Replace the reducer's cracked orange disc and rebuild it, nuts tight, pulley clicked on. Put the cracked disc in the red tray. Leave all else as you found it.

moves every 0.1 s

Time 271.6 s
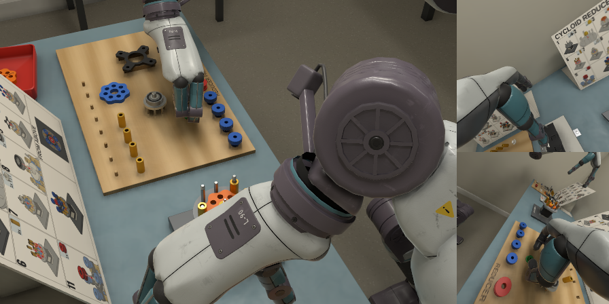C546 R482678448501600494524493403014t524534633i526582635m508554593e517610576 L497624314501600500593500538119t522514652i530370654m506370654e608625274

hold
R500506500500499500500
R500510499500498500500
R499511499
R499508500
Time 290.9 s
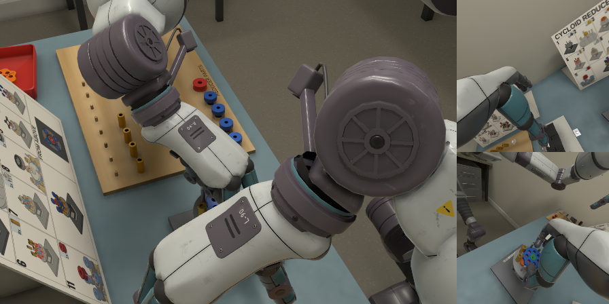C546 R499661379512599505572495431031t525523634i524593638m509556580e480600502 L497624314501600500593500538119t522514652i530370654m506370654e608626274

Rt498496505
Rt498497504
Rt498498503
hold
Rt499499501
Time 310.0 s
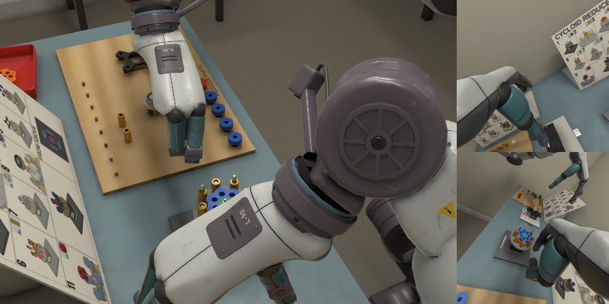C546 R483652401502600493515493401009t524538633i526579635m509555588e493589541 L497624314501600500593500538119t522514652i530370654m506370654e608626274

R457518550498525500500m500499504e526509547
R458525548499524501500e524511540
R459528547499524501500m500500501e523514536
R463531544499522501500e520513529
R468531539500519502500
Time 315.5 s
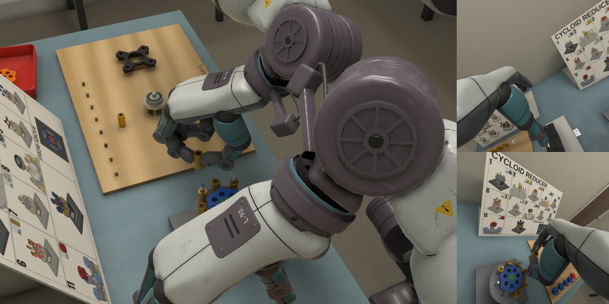C546 R490649389491600502405491531000t524543632i528570635m509556579e484576485 L497624314501600500593499538119t522514652i530370654m506370654e608626274

R533501458502539500500e518481407
R529505463502535499500e527470420
R523511472502527499500e529470438
R513515485501516499500e523477461
R504515495e513487480
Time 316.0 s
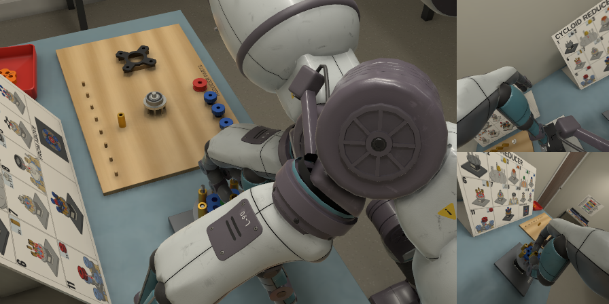C546 R503654373493599508435490575000t524543632i528570635m509556579e495564449 L497624314501600500593499538119t522514652i530370654m506370654e608626274

R500511500
hold
hold
hold
R501502500
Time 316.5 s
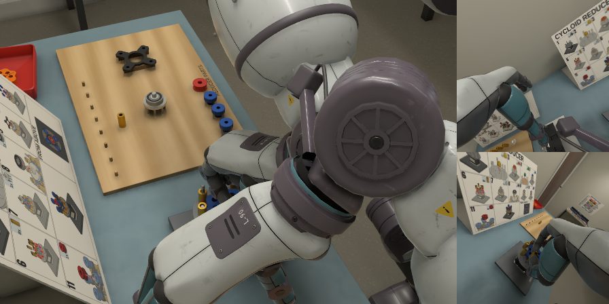C546 R503656373494600508435490575000t524543632i528570635m509556579e496564448 L497624314501600500593499538119t522514652i530370654m506370654e608626274

R501505500500501500500
R501505500499501499500
R500504500497500499500
R500504501497500499500
R500505501497500499500
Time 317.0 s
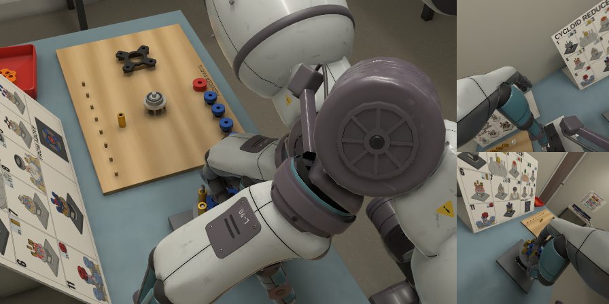C546 R503658373495600504435494576000t524543632i528570634m509556579e495565449 L497624314501600500593500538119t522514652i530370654m506370654e608626274

R500508500
R500511500t501503499i500497499
Rt500501500i500499500
R500505500t500499500i501500500
Ri500501500
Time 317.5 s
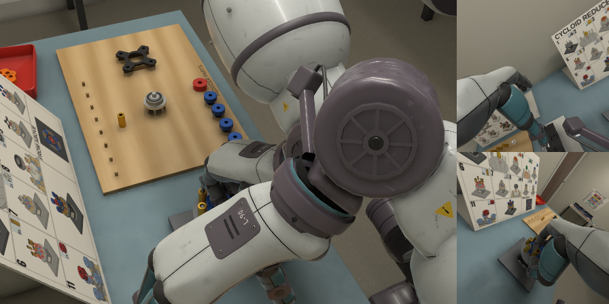C546 R503661373496600503435495576001t524542632i528571635m509556579e494567449 L497624314501600500593499538119t522514652i530370654m506370654e608626274

Rt500499500
Rt500499500i499501500
R500500500t500498500i500502500
Rt500497500i500503500
Rt500498500
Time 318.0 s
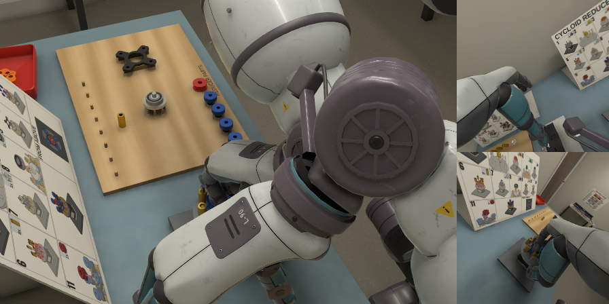C546 R503661373496600503435495576005t524539632i527574635m509556579e494567449 L497624314501600500593499538119t522514652i530370654m506370654e608626274

Rt500499500i500502500m500499503
Rt500501500i499502500m500499506
Rm500499507
Rt500501501m500500507
Rm500500507
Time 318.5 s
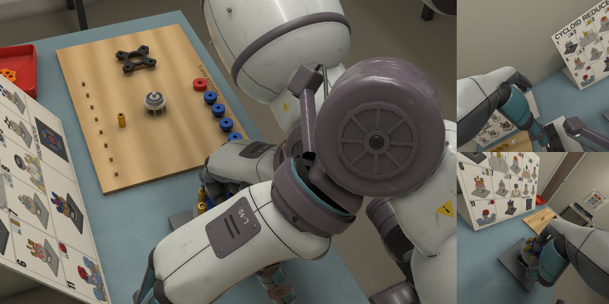C546 R503661373496600503435495576005t524540633i526576635m509554588e494567449 L497624314501600500593500538119t522514652i530370654m506370654e608626274

hold
R500499500m500500504
R500492500
R499483502500499500500
R492476511500491500500
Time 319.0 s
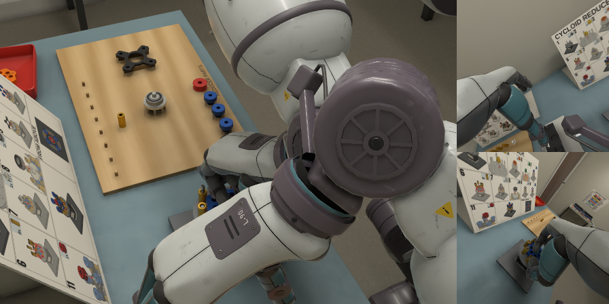C546 R503658373496600503435495576005t524540633i526576635m509554593e494565451 L497624314501600500593499538119t522514652i530370654m506370654e608626274

R483476523500481500500t500499500i500502500e498480542
R473484537500470500500e494482564
R467495547500463500500e495484581
R465500548500461501500t500499500e497491590
R468501545500463501500e499502593
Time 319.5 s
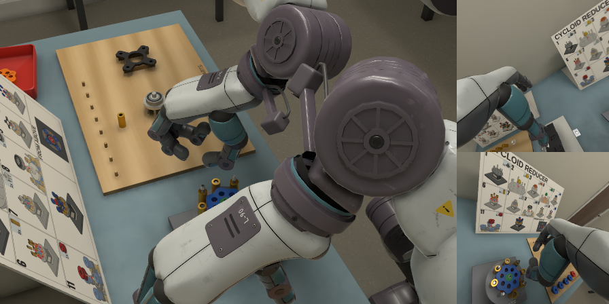C546 R487652394494600501404494526007t524539633i526578635m509554593e492557484 L497624314501600500593500538119t522514652i530370654m506370654e608626274

R470502542500465501500e501514594
R470506541499466501500e506521595
R471509541499466501500e512528595
R471512541499466501500e518534593
R470516541498466501500e524540589
